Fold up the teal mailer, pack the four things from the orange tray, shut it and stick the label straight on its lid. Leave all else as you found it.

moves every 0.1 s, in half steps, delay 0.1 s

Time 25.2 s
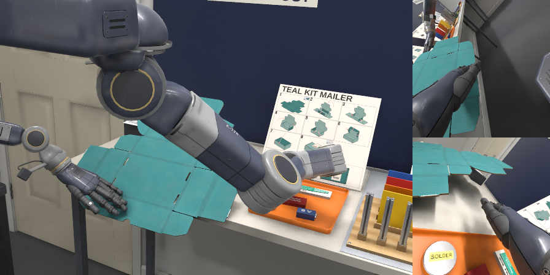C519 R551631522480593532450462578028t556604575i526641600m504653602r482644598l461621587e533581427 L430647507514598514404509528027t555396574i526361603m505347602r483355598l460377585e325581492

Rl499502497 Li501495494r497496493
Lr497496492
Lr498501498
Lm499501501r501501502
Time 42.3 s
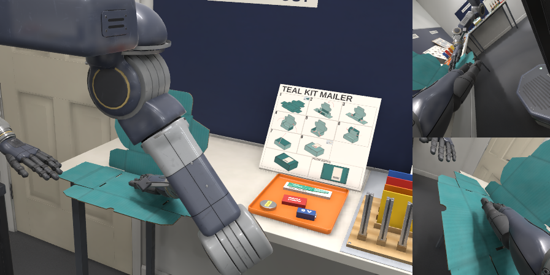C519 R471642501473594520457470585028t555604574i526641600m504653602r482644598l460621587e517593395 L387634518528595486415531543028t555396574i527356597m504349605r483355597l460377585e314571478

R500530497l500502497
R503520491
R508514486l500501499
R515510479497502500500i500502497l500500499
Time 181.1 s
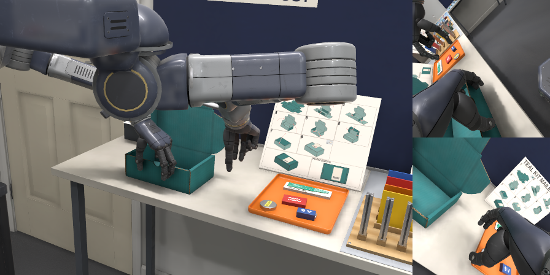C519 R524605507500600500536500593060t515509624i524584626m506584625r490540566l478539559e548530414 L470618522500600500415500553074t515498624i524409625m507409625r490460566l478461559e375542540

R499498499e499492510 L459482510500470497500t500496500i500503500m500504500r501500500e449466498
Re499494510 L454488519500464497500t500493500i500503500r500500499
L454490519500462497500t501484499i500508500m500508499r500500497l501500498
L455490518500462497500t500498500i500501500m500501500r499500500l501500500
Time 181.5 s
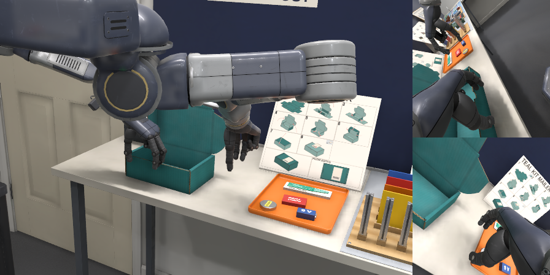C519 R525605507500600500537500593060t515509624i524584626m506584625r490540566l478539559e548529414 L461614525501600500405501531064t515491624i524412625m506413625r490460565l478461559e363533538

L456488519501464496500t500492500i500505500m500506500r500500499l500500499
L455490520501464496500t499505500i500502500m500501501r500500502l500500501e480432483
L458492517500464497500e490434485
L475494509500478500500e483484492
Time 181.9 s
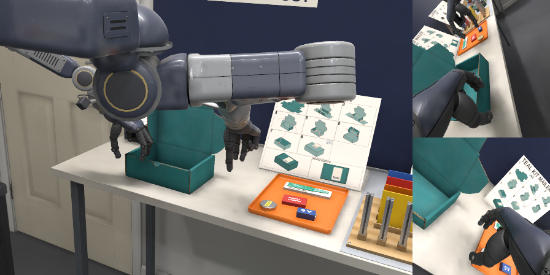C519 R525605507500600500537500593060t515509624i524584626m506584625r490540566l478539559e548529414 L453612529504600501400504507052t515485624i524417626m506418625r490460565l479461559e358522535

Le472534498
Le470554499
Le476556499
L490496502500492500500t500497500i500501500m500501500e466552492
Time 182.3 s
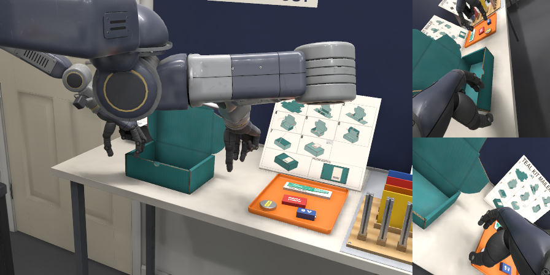C519 R525605507500600500537500593060t515509624i524584626m506584625r490540566l478539559e548529414 L450612531503600501400504497057t515489624i524417626m506417625r490460566l479461559e353525534

L473494510501478499500t501492500i500503500m500504499r500500499l500500499e457530484
L459490516501466496500t500499500i500501500m500501500r500500501l501500500
L455488520501462496500t500491499i500505499m500505499r500500499l500500499
L456492519500462497500t500499500i500502500m500502500r500500501l500500501
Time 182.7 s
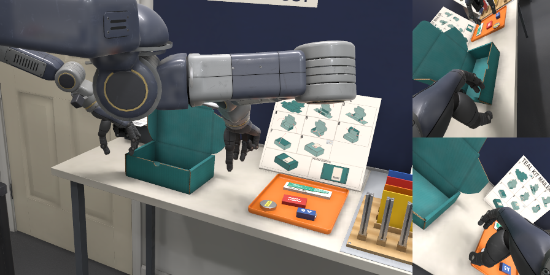C519 R525605507500600500537500593060t515509624i524584626m506584625r490540566l478539559e548529414 L443610534505600503403505478050t515485624i524419625m506419625r490460566l479461559e340533529

L456492519500464497500t500495500i500503500m500503500r500500499
L456490519501464499500t501487498i500507499m500507499r500500498l500500498
L456490519501462499500t500499500i500501500m500501500r500500501l501500500
L455490518500462497500t500491498i500506499m500505499r500500499l501500499e469520469
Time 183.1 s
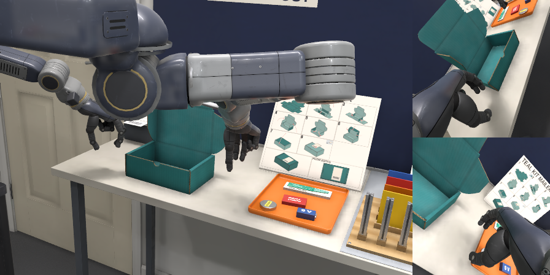C519 R525605507500600500537500593060t515509624i524584626m506584625r490540566l478539559e548529414 L434608539506600504413507452034t516475623i524425625m506426624r490460565l478461558e330541521

L455490518500464497500t499505501i500501501m500501501r500500501l500500501e473516471
L461490517501466499500t500499500i500501500m500501500
L468492513501472499500t501491498i500505499m500505499r500499498l500500499
L477494509500482500500t500501501i500501500m500501500r500500501l500500501
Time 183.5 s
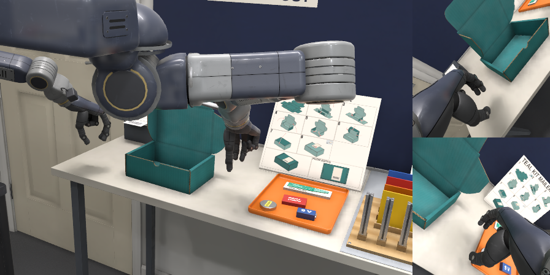C519 R525605507500600500537500593060t515509624i524584626m506584625r490540566l478539559e548529414 L426607543506600506428508432034t515476623i524427625m506427625r490460565l478461559e325544516

L489498503500492500500t500495500i500504500m500503500r500500499l501500499
Lt499507502i500499501m500499501r500500502l500500501
Lr500500501
Lt500506501l500500501
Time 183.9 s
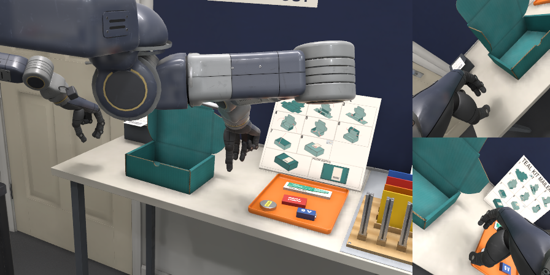C519 R525605507500600500537500593060t515509624i524584626m506584625r490540566l478539559e548529414 L423606544506600506434509426027t515472624i524430625m506430625r490460565l479461559e324545514

hold
hold
Rt500498500i499503500m500496499
Rt501492501i497509501m499483491
Rt500485500i494516499m499464471
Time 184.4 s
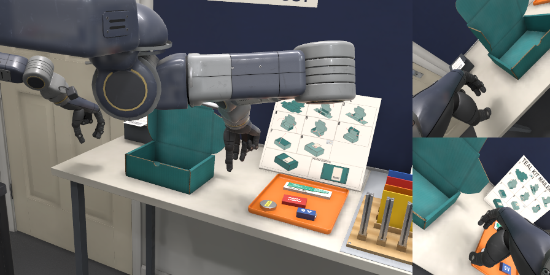C519 R525605507500600500537500593060t515509624i524585626m506583625r490540566l478539559e548529414 L423606544506600506434509426033t515477625i524429625m506429625r490460566l479461560e324545514

Rt501482499i494517498m500468460
Rt500487498i494511497m501481463
Rm501494479
Rm501498491
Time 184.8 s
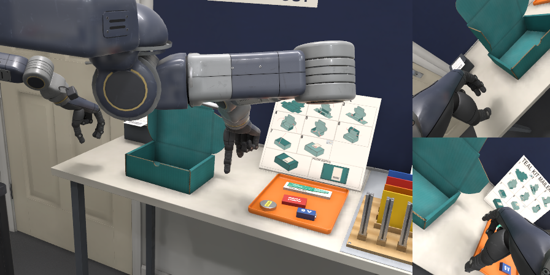C519 R525605507500600500537500593070t515489623i516604624m506545580r490540566l478539559e548529414 L423606544506600506433509426033t515477625i524429625m506429625r490460566l479461560e324545514

Ri500503499
hold
hold
hold
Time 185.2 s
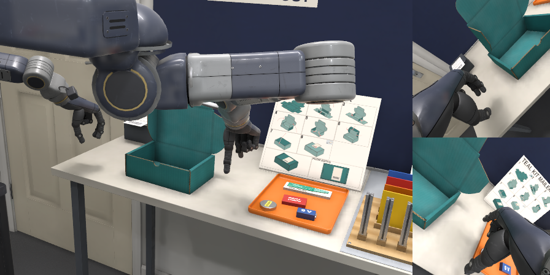C519 R525605507500600500537500593070t515488623i515604624m506543575r490540566l478539559e548529414 L423606544506600506433509426033t515477625i524429625m506429625r490460566l479461560e324545514

hold
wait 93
R494498503500502500500t500501500i500499500
R489500511t500504501i500497501
R483500517500502500500t500503501
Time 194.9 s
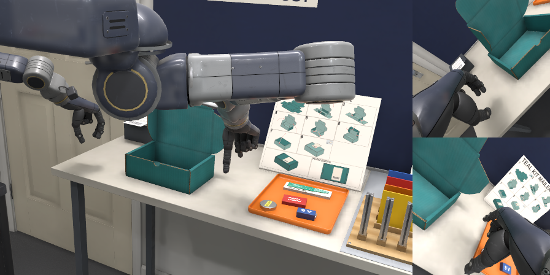C519 R524605508500600500538500592067t515490623i515601625m506543575r490540566l478539559e548530416 L423606544506600506433509426033t515477625i524429625m506429625r490460566l479461560e324545514

R480500520500504500500t500505501i500498500
R479502521500504500500t500508502i500496501m500500499r500500499
R479502521500504500500t500504501i500499500r500501500
R479500521500504500500t500503500i500501499r500501500
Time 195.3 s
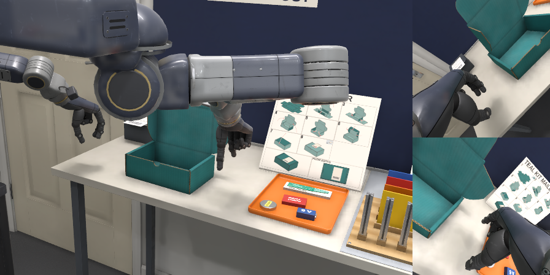C519 R520605513500600500540500591058t515496625i515595627m507543574r490540566l478539559e548532422 L423606544506600506433509426033t515477625i524429625m506429625r490460566l479461560e324545514

R480500520500504500500t500502499r500500501e496504535
R479502519501504499500i500503498e493504538
R478502520501504499500t500503499i500500498
R479502521500504500500t500503500i500500499
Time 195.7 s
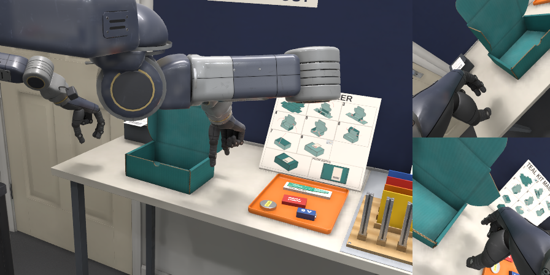C519 R515606518500600500543500590054t515499624i515593627m507543574r490540567l478539559e548533430 L423606544506600506434509426033t515477625i524429625m506429625r490460566l479461560e324545514

R482500521500504500500t500513501i500494501m500500498r500500498l501500499
R480502520500504500500t500505500i500502499m500500501r500500499l501500501
R478502520500504500500t500504500i500495499m500500501l500500501
R471508522e488508541
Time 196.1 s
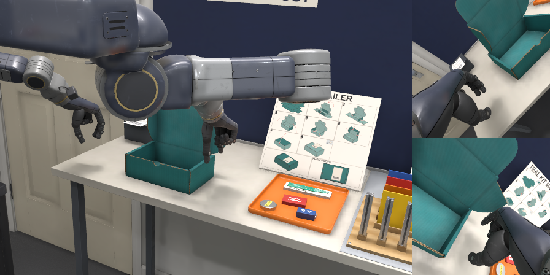C519 R511607523500600500546500589045t515507625i515591627m507543574r490540566l479539559e546535437 L423606544506600506433509426033t515477625i524429625m506429625r490460566l479461560e324545514

R466514523500502500500t500507500i500498500l500500499e485510544
R469524517t501520498i501486500m500500497r500500498l500500498e484518540
R476530513t500501500i500498500m499500500r500500501l501500500
R487532504t500507499i500487498m500500498r500500499l500500499
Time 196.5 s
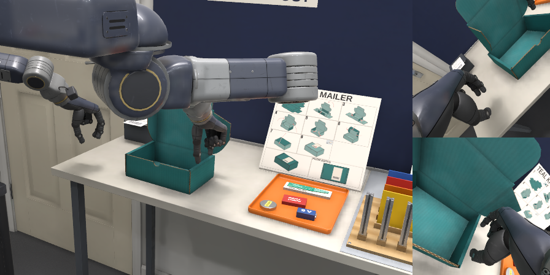C519 R504611528500600499547500588028t516519624i516581626m506544573r490540565l478539558e543538446 L422606544506600506434509426033t515477625i524429625m506429625r490460566l479461560e324545514

R496530499t499488500i499506499m500500502r500500501l500500501
R497524494
R500524494t500489501i500509500 L503500500
Rt500487501i500509500
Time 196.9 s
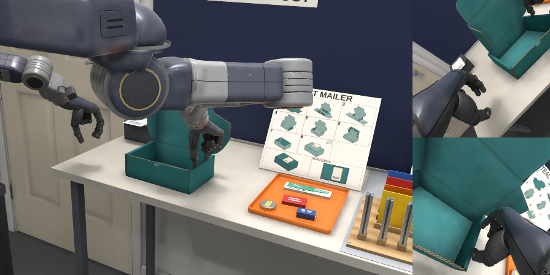C519 R503613529501600501547499588030t515517623i515580625m506543574r490540566l478539559e542541449 L422606544506600507433509426033t515478625i524429625m506429625r490460566l479461560e324545514

Rt500485501i500510500
Rt500484500i500508500
Rt501483500
Rt501482500
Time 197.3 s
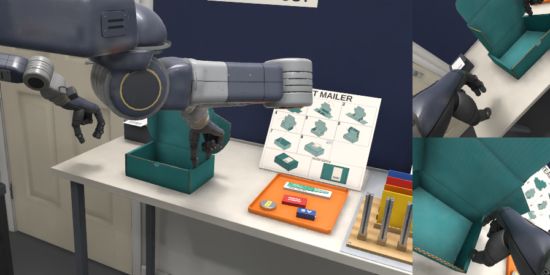C519 R503614529500600500547500588038t514513624i515588625m506543575r490540566l478539559e542541449 L423606544506600506433509426033t515478625i524429625m506429625r490460566l479461560e324545514

Rt501485500
Rt500497500i500499500
Rt501513500i501489501m500500498r500500499l501500499
Rt501529498i502475499m500500497r500500497l501500497
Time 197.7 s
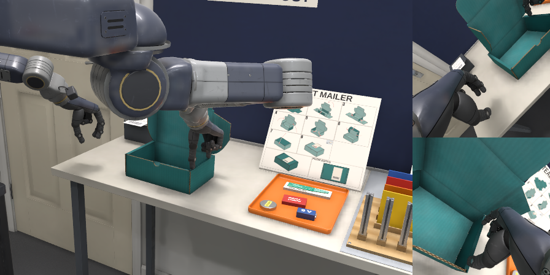C519 R503614529500600500547500588051t515501624i515592625m506543574r490540566l478539559e542541449 L422606544506600506434509426033t515478625i524429625m506429625r490460566l479461560e324545514

R504508490t503543493i504460495m500500497
R511486489t503542492i504462494m500500497r500500497l501500497e507486487
R527468478t500489501i499508501m500500503r500500502l500500502e515468470
R555460458t498469505i497529504r500500502e525466435
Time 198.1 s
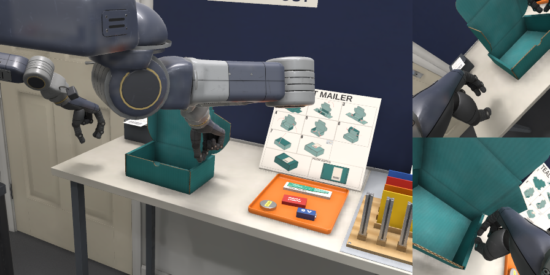C519 R506611527500600499547500588000t517537620i518560623m506543571r490540563l479539557e543538445 L423606545506600506433509426033t515478625i524429625m506429625r490460566l479461560e324545514

R564472451m500500503e525472426
R536486471r500500502l500500501e512484459
R508498491l500500501
hold
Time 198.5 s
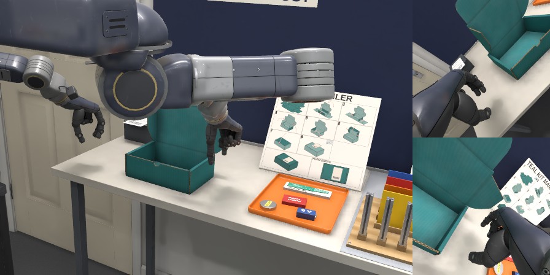C519 R514607520500600500547500588042t515508624i515586625m506543574r490540566l479539559e547535435 L423606544506600507434509426033t515478625i524429625m506429625r490460566l479461560e324545514

hold
hold
R503498494
R518496487
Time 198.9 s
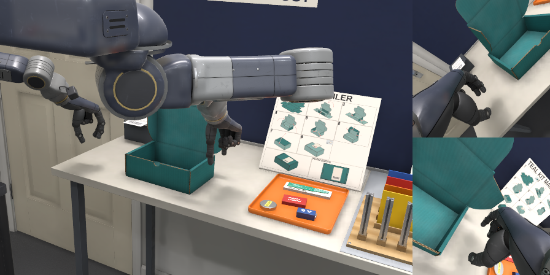C519 R514607521500600499547500588042t515508624i515586625m506543574r490540566l479539560e547534435 L423606544506600506433509426033t515478625i524429625m506429625r490460566l479461560e324545514

R537494480 L500498497
R544494475501500501500 L501498496
R548494477t500501500i500499500e505488458
R568500485e504488459
